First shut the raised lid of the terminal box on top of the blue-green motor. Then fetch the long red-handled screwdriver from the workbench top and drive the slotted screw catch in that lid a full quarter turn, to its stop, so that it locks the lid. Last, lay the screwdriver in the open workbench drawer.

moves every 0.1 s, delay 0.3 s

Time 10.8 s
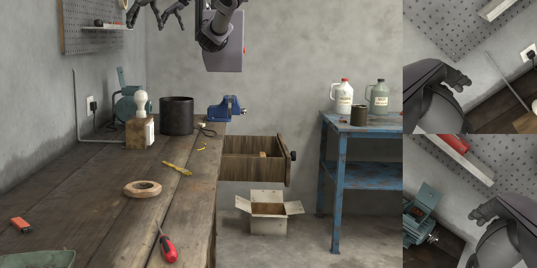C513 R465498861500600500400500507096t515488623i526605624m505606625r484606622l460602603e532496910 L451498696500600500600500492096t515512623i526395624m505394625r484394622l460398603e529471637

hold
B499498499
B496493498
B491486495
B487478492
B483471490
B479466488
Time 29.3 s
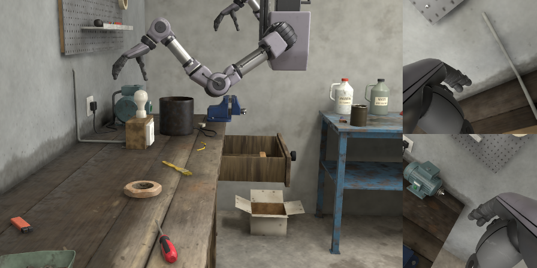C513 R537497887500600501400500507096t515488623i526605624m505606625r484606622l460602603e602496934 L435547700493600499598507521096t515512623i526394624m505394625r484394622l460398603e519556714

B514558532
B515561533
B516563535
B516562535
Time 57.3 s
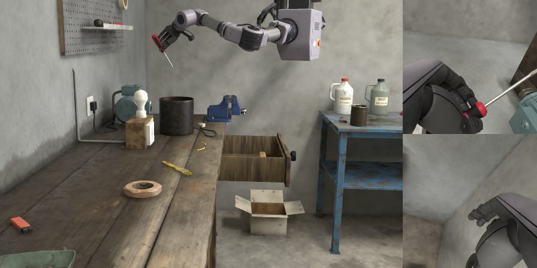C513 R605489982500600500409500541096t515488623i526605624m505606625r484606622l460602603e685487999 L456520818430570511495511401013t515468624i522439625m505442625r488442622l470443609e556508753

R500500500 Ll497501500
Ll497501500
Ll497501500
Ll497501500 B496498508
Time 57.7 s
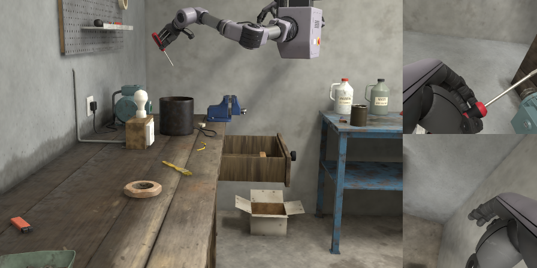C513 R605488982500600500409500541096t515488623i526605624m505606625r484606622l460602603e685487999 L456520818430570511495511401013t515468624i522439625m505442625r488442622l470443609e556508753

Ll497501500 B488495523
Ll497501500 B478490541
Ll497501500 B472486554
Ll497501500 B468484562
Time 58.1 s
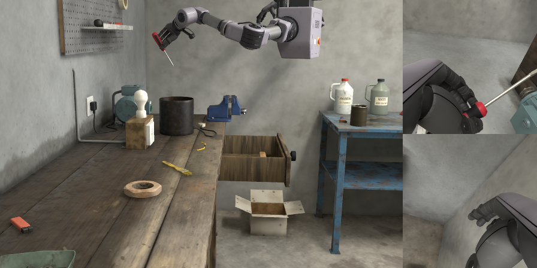C513 R604488981500600500408500538096t515488623i526605624m505606625r484606622l460602603e684486999 L459520813430570509498511401013t515468624i522439625m505442625r488442622l470443609e562508751

Ll497501500 B465483566
Ll497501500 B466484564
Ll497501500 B471486555
Ll497501500 B478489544
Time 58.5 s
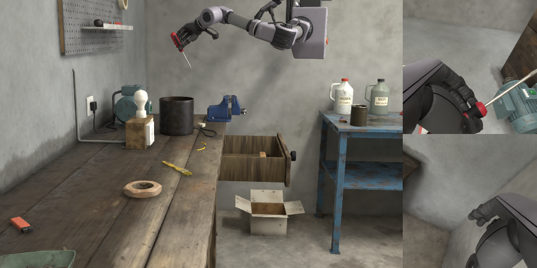C513 R600488975500600500402500521096t515488623i526605624m505606625r484606622l460602603e674486999 L488520783429570497516511402013t515468624i522439625m505442625r488442622l470443609e600508741

Ll497501500 B486493528
Lr500506498l497501500
Lt502467486l497501500
Ll497501500
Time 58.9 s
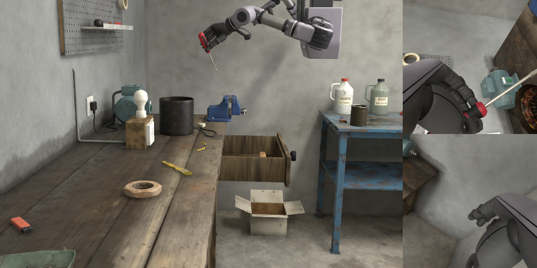C513 R598489971500600500400500508096t515488623i526605624m505606625r484606622l460602603e666486999 L513520765430570487529511405013t515468624i522439625m505442625r488442622l470443609e629508739

Ll497501500
Lt503466485l497501500
Ll497501500
Ll497501500
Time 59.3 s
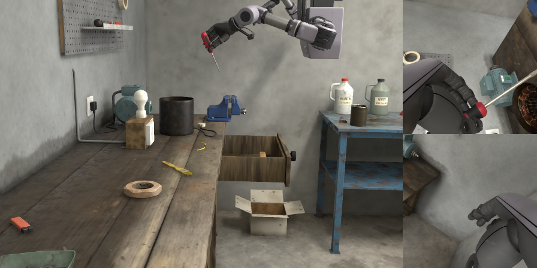C513 R598488970500600500400500508096t515488623i526605624m505606625r484606622l460602603e666486999 L513520765430570487529511405013t515469624i522439625m505442625r488442622l470443609e629508739

Ll497501500
Ll497501500
Ll497501500
L500501500l497501500
L500508501501499498500l497501500
L501517502503498496500l497501500
L501530504506496494500l497501500
L503541506508494491500r500506497l497501500
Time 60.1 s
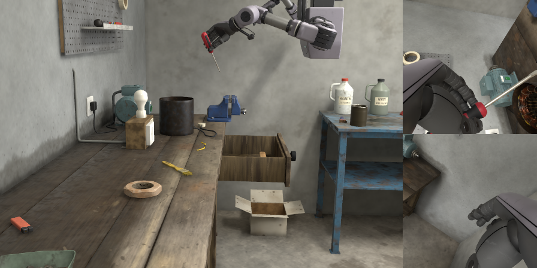C513 R598488970500600500400500508096t515488623i526605624m505606625r484606622l460602603e666486999 L513521765430571487529511405013t515469624i522439625m505442625r488442622l470443609e629509739

L504548507509493490500l497501500
L506549507509492489500l497501500
L509550507509492489500m500510495r500505498l497501500
L511547508508493490500l497501500
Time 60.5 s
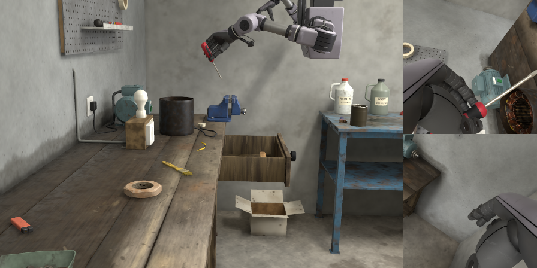C513 R598488970500600500400500508096t515488623i526605624m505606625r484606622l460602603e666486999 L514535767439579490537516408013t515469624i522439625m505442625r488442622l470443609e630514739

L513547508508492489500l497501500
L515548508509492489500l497501500
L516546508508492490500t504466485l497501500
L518545508508491490500l497501500
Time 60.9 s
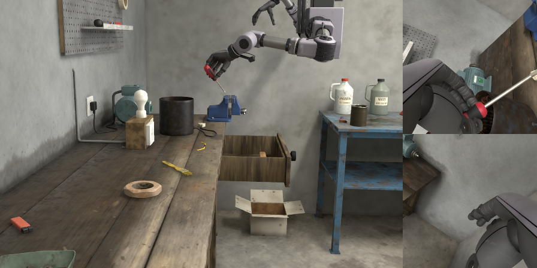C513 R598488970500600500400500508096t515488623i526605624m505606625r484606622l460602603e666486999 L519557771454589495550521416013t515469624i522439625m505442625r488442621l470443609e632524741

L521544509508491489500l497501500
L522543508508491489500l497501500
L523542508507491490500l497501500
L526541508507491490500l497501500
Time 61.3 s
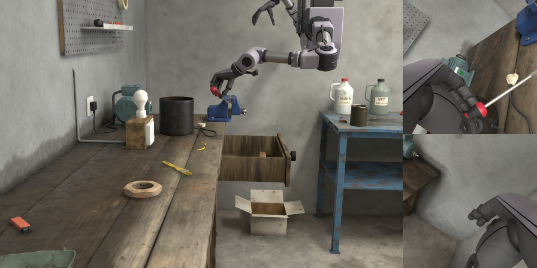C513 R598488970500600500400500508096t515488623i526605624m505606625r484606622l460602603e666486999 L527578775469595502564522427013t515469624i522439625m505442625r488442621l470443609e637533744

L529541509508490489500l497501500
L530540508508490489500l497501500
L532539509507490489500l497501500
L533537509507489490500l497501500
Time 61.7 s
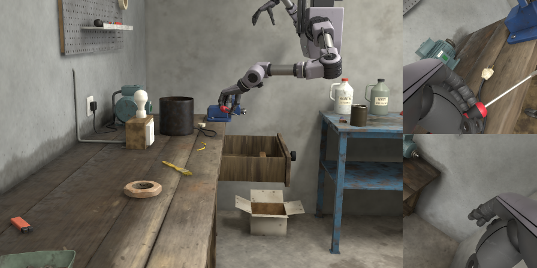C513 R598488970500600500400500508096t515488623i526605624m505606625r484606622l460602603e666486999 L538596778483598509577519438013t515469624i522439625m505442625r488442621l470443609e644540747

L533535508507489490500l497501500
L531531507506491490500l497501500
L523522506504493493500l497501500
L515513504502496496500l497501500
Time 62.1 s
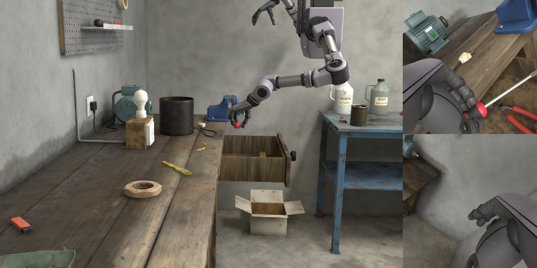C513 R598488970500600500400500508096t515488623i526605624m505606625r484606622l460602603e666486999 L553613783497598519588512454013t515469624i522439625m505442625r488442621l470443609e653546751

L507506502501498498500l497501500
Ll497501500
Ll497501500
Ll497501500
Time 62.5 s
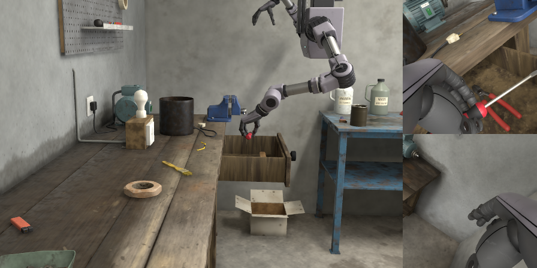C513 R598488970500600500400500508096t515488623i526605624m505606625r484606622l460602603e666486999 L562621785504597525593506462013t515469624i522439625m505442625r488442621l470443609e658549753

L500501500l497501500
L500507502500501500500l497501500
L501516505500502500500l497501500
L501528507501502499500l497501500
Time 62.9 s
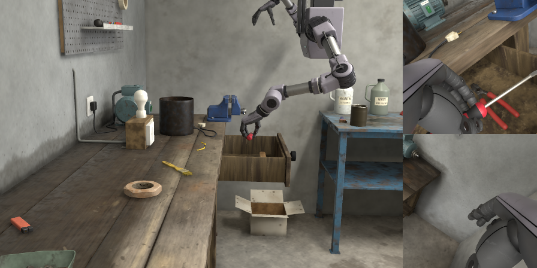C513 R598488970500600500400500508096t515488623i526605624m505606625r484606622l460602603e666486999 L562622785504597525593505463013t515469624i522439625m505442625r488442621l470443609e658549753

L500537508501503499500l497501500
L500540506l497501500
L500539503l497501500
L501535500l497501500
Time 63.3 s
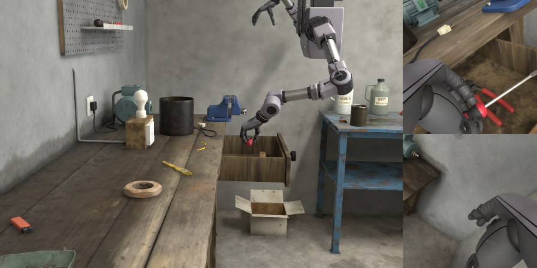C513 R598488970500600500400500508096t515488623i526605624m505606625r484606622l460602603e666486999 L563633788506596526591505460013t515469624i522439625m505442625r488442621l470443609e657560763

L500531500l497501500
L500523500l497501500
L500516500l497501500
L500509499l497501500
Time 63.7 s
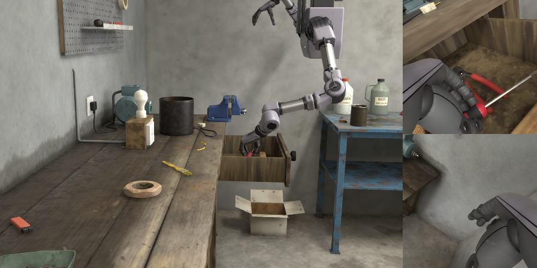C513 R598488970500600500400500508096t515488623i526605624m505606625r484606622l460602603e666486999 L563649789506596526591505459013t515469624i522439625m505442625r488442621l470443609e654569774

L499505499r500505498l497501500
Ll497501500
L500501500l497501500
Ll497501500
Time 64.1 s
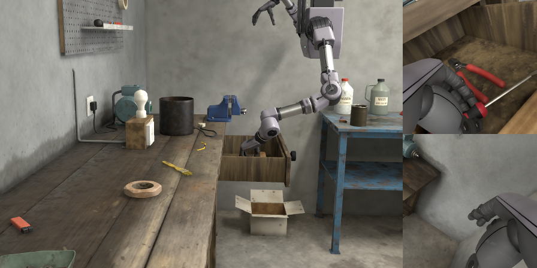C513 R598488970500600500400500508096t515488623i526605624m505606625r484606622l460602603e666486999 L563654788506596526591505459013t515469624i522439625m505442625r488442621l470443609e652571777

Ll497501500
Lt503475491i499515494m500507497r500503499l498501500
Lt501493498i500504499m500502499r500501500l499500500
Lt500501500i500499500m500499500r500499500
Ll500499500
Li500499500m500499500r500498500l500498500
